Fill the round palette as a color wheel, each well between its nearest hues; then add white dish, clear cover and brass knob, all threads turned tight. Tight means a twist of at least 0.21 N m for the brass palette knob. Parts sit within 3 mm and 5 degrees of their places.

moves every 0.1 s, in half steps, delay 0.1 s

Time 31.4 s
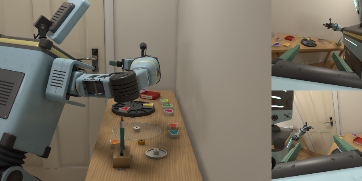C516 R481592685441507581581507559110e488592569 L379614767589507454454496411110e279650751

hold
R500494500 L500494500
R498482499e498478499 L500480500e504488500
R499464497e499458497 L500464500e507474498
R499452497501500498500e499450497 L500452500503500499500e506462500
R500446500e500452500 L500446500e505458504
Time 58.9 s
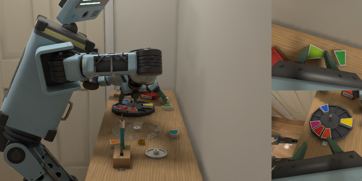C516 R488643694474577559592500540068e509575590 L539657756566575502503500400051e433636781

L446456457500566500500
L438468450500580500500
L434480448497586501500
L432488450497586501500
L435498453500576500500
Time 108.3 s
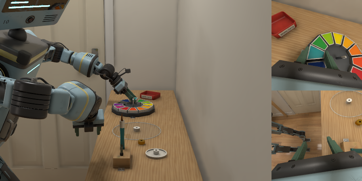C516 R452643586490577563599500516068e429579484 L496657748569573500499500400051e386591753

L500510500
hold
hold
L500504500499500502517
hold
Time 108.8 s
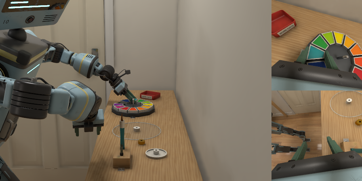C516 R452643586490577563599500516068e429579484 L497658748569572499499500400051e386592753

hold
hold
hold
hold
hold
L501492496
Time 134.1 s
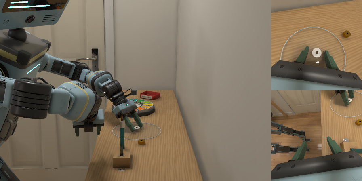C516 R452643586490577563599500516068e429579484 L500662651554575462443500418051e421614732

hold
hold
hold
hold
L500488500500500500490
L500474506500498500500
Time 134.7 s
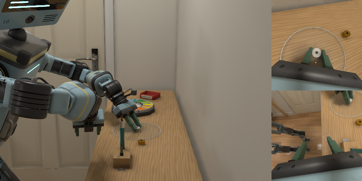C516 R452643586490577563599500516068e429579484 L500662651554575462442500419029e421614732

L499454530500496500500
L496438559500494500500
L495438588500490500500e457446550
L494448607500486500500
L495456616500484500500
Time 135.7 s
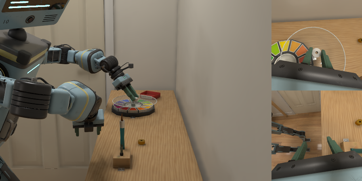C516 R452643586490577563599500516068e429579484 L497640700561575475462500407029e398594750

L494496618500484500500
L493506605502486501500
L495520573502492501500
L497526540500494500500
L498520516
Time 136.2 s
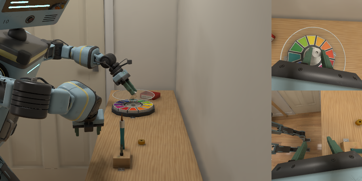C516 R452643586490577563599500516068e429579484 L496641727563575482473500404029e387588753

L500510506
hold
hold
hold
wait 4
L498504499
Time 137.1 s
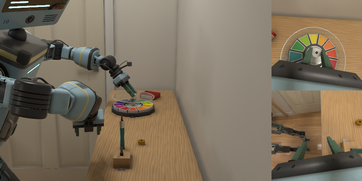C516 R452643586490577563599500516068e429579484 L496644728563575483474500403029e387588753

L498508499501500498500
L498510499
L500510500
L500512500
L500512500
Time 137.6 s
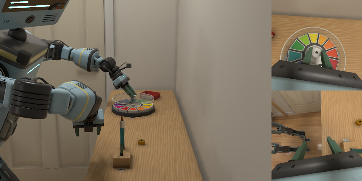C516 R452643586490577563599500516068e429579484 L496646728564575483474500403029e387589753

L500508500
hold
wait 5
L498502499
L498506499
L499510502
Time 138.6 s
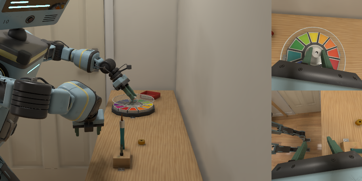C516 R452643586490577563599500516068e429579484 L496648728564575483474500403029e387589753

L500514500
L500510500
L500504500
hold
hold
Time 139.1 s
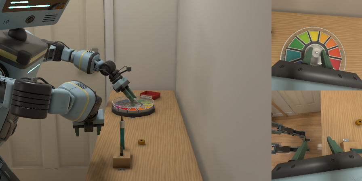C516 R452643586490577563599500516068e429579484 L495651728564575483474500403029e387590753

L500504500
L500508500
L500510500
L500506500
hold
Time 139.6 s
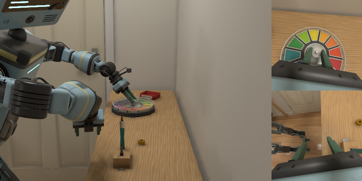C516 R452643586490577563599500516068e429579484 L496652728564575483474500403029e388590753

hold
L500504500500502500517
hold
hold
hold
hold
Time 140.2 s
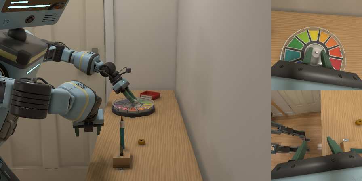C516 R452643586490577563599500516068e429579484 L496652728564575483474500404035e388590753

L499502497
hold
hold
hold
L500490500
L501470496499498502500
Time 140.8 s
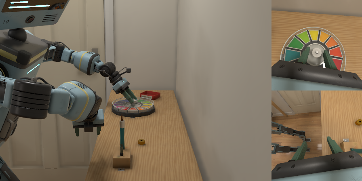C516 R452643586490577563599500516068e429579484 L495652728564575483473500404046e387590753

L503434482500492504500
L503412458503488510506
L508422426503480514500e544500492
L510446397503472519500e579518479
L513468380503468520500e610532461
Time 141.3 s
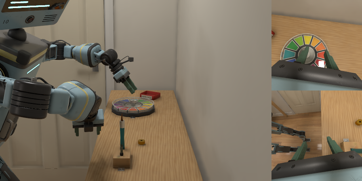C516 R452643586490577563599500516068e429579484 L496635715559580491485500401052e391589752

L511490373501466524500e624536446
L509506373499464525500e628532430
L507518372497464525500e624530415
L507526374497464525500e616526402
L506532371494462526500e604524393
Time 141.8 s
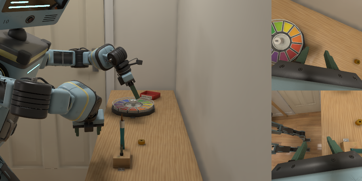C516 R452643586490577563599500516068e429579484 L499634680540592507518499402052e424598736

L507536374492462525500
L507538372490464524500
L506540369489464523500
L506542369488466521500
L506542369486468518500
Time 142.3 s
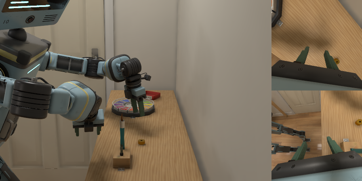C516 R452643586490577563599500516068e429579484 L501644645514599509551500414052e447604705

L507540374488470515500
L508536391489476511500
L508530415493484508500
L505520450494490504500
L502512477
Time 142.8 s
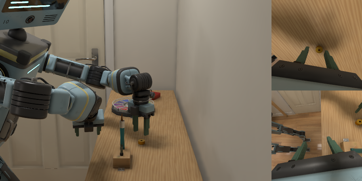C516 R452643586490577563599500516068e429579484 L503654616500600501569501428052e453608675

L502506494497498501500
hold
L500500500
hold
hold
hold
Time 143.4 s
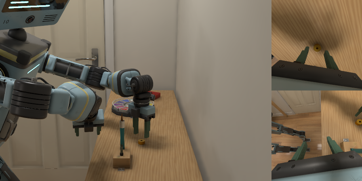C516 R452643586490577563599500516068e429579484 L503655614500600500570500429052e453609672

L501506498501488498500
L500512496501478498500
L500516496500480500500
L501520498500484500500
L501526498500490500500
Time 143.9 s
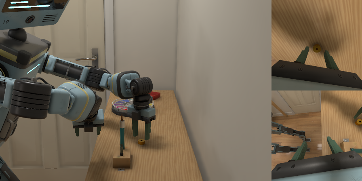C516 R452643586490577563599500516068e429579484 L503658614500600500579500439052e452610672

L499530497500496500500
L498526499
L500518500
hold
L500502500
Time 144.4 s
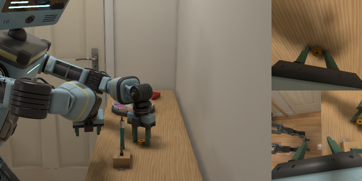C516 R452643586490577563599500516068e429579484 L503664614500600500581500442052e451613671

L500500500500500500464
hold
hold
hold
hold
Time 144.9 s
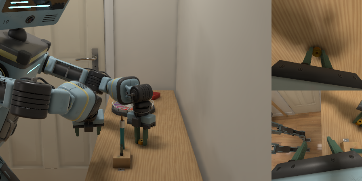C516 R452643586490577563599500516068e429579484 L503665614500600500581500442027e451613671

hold
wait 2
L499488502
L498476510500498500500
L496466548500488500500
L493464588500478500500
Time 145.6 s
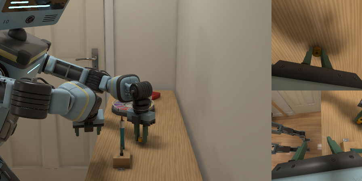C516 R452643586490577563599500516068e429579484 L503661615500600500582500443027e452613672

L493464617500468500500
L491466627499460502500
L491468627499454502500
L492470626502452501500e469476600
L489472627502452501500e465472596
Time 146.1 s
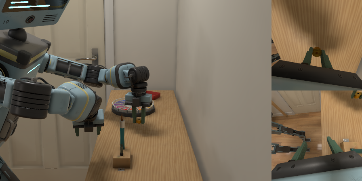C516 R452643586490577563599500516068e429579484 L500652648500600500597499476027e447612698

L489472627500450500500e459480587
L489476627499448502500
L491476627499448502500
L492478626500450500500
L492480626502452501500
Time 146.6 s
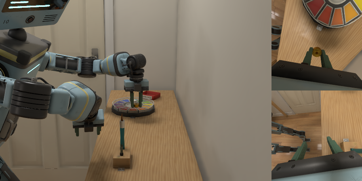C516 R452643586490577563599500516068e429579484 L498644683500600499597500524027e435607722

L491484627502452501500
L490488629500454500500
L491496627500458500500
L493504617501464498500
L492514585503474499500
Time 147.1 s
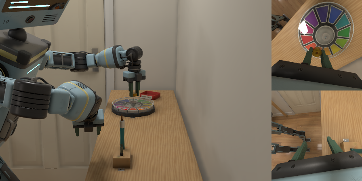C516 R452643586490577563599500516068e429579484 L495642718500600499578500563027e422602736

L495520552502484501500
L499518523
L500512506500498500500
L500506500
hold
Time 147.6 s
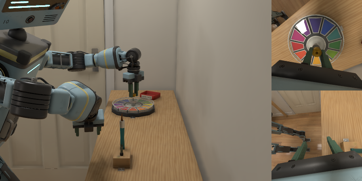C516 R452643586490577563599500516068e429579484 L494646728500600500571500571027e418602739

hold
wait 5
L499502497
hold
L499504497
L499506497
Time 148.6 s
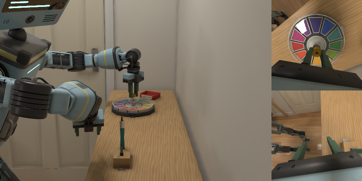C516 R452643586490577563599500516068e429579484 L494646728500600500571500571027e418602739

L499510497
L500510500
L500512500
L500512500
hold
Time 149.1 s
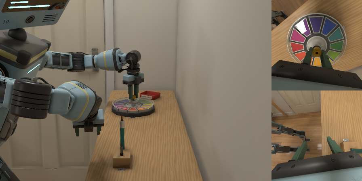C516 R452643586490577563599500516068e429579484 L494649728500600500571500571027e418603739

L500502500
hold
hold
L500502500500548500500
L500502500500598500500
L500502500500614500500
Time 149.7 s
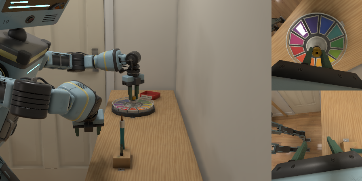C516 R452643586490577563599500516068e429579484 L494650728500600500586500551027e418603739

L500502500500614500500
L502502501500614500500
L502502501502616501500
L502502501502614501500
L504502501500614500500
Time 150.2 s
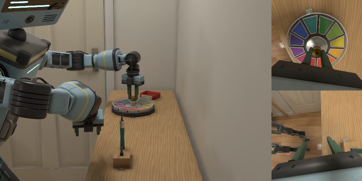C516 R452643586490577563599500516068e429579484 L494650728500600500585500447027e417602739

L504502500500616500500
L504502500500616500500
L504502500500614500500
L505502498500614500500
L505502498500616500500
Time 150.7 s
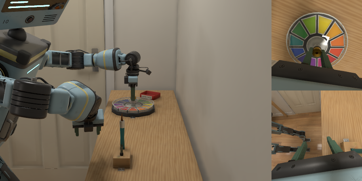C516 R452643586490577563599500516068e429579484 L493650728500600500493500400027e417601740

L506502496500616500500
L506502496500616500500e502490501
L504502495500616500500
L504502495500616500500
L505502493500616500500
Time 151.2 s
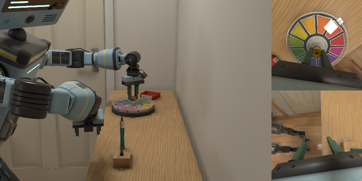C516 R452643586490577563599500516068e429579484 L494650729500600500408500461027e417599740

L503502493499616502500
L503502493499616502500
L500502494499616502500
L500502494499614502500
L500502494499616502500
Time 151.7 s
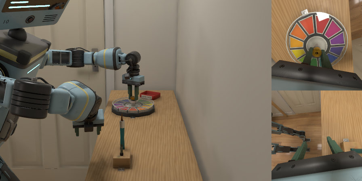C516 R452643586490577563599500516068e429579484 L494650728501600500423501563027e417598741

L500502494501608503500
L500502496501566503500
L500502496499524502500
hold
hold
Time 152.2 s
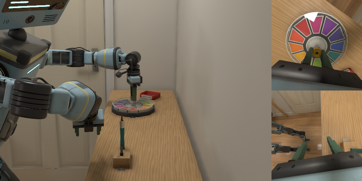C516 R452643586490577563599500516068e429579484 L494650728501600500475500597027e418597740

L500502496500500500511
hold
hold
hold
L500500500500490500500
